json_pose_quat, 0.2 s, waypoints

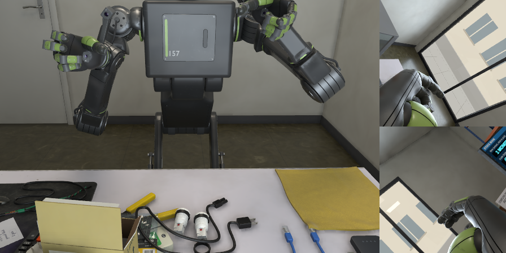R 530 -208 378, 88 47 12, 42 -87 27, 53, tips 15 13 124, 24 80 126, 6 81 125, -10 40 66, -21 39 60. L 510 124 431, 82 -57 -10, -55 -82 18, 44, tips 15 -4 125, 15 -83 125, 6 -44 74, -10 -40 66, -22 -39 60. Camera 1144 -31 499, -91 3 -42, 3 100 1
{"right": {"position": [0.530, -0.208, 0.378], "rotation": [0.081, -0.614, -0.246, -0.745], "gripper": 0.053, "thumb": [0.015, 0.013, 0.124], "index": [0.024, 0.080, 0.126], "middle": [0.006, 0.081, 0.125], "ring": [-0.010, 0.040, 0.066], "little": [-0.021, 0.039, 0.060]}, "left": {"position": [0.510, 0.124, 0.431], "rotation": [0.257, 0.726, -0.156, 0.618], "gripper": 0.044, "thumb": [0.015, -0.004, 0.125], "index": [0.015, -0.083, 0.125], "middle": [0.006, -0.044, 0.074], "ring": [-0.010, -0.040, 0.066], "little": [-0.022, -0.039, 0.060]}}

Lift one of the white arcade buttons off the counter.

{"right": {"rotation": [0.081, -0.614, -0.246, -0.746], "gripper": 0.043, "thumb": [0.015, 0.018, 0.124], "index": [0.024, 0.075, 0.125], "middle": [0.006, 0.075, 0.125], "ring": [-0.010, 0.040, 0.067], "little": [-0.021, 0.040, 0.060]}, "left": {"position": [0.499, 0.085, 0.341], "rotation": [0.237, 0.789, -0.147, 0.547], "gripper": 0.026, "thumb": [0.015, -0.015, 0.125], "index": [0.015, -0.070, 0.125], "little": [-0.021, -0.039, 0.059]}}
